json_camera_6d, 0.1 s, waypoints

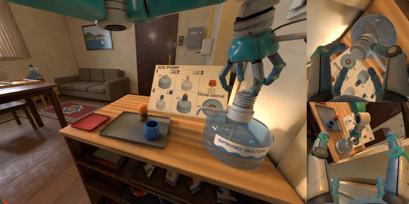R 260 -193 -145, -13 14 98, 97 -16 15, 126, tips 0 -73 123, 72 0 123, 0 72 123, -72 0 123. L 253 -48 277, 38 78 50, -27 60 -75, 67, tips 0 40 123, 39 0 123, 0 -40 123, -40 0 123. Head 35 22. Camera 289, 0 -93 -37
{"right": {"position": [0.260, -0.193, -0.145], "rotation": [-0.183, -0.976, 0.118, 0.975, -0.165, 0.152], "gripper": 0.126, "thumb": [0.000, -0.073, 0.123], "index": [0.072, 0.000, 0.123], "middle": [0.000, 0.072, 0.123], "ring": [-0.072, 0.000, 0.123]}, "left": {"position": [0.253, -0.048, 0.277], "rotation": [0.886, -0.149, -0.438, -0.270, 0.604, -0.750], "gripper": 0.067, "thumb": [0.000, 0.040, 0.123], "index": [0.039, 0.000, 0.123], "middle": [0.000, -0.040, 0.123], "ring": [-0.040, 0.000, 0.123]}, "head": [0.616, 0.381]}

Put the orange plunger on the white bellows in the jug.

{"right": {"position": [0.260, -0.193, -0.145], "rotation": [-0.180, -0.976, 0.120, 0.976, -0.162, 0.145], "gripper": 0.126, "thumb": [0.000, -0.073, 0.123], "index": [0.072, 0.000, 0.123], "middle": [0.000, 0.072, 0.123], "ring": [-0.072, 0.000, 0.123]}, "left": {"position": [0.244, -0.067, 0.272], "rotation": [0.882, -0.144, -0.448, -0.281, 0.603, -0.747], "gripper": 0.067, "thumb": [0.000, 0.040, 0.123], "index": [0.040, 0.000, 0.123], "middle": [0.000, -0.040, 0.123], "ring": [-0.040, 0.000, 0.123]}, "head": [0.612, 0.380]}
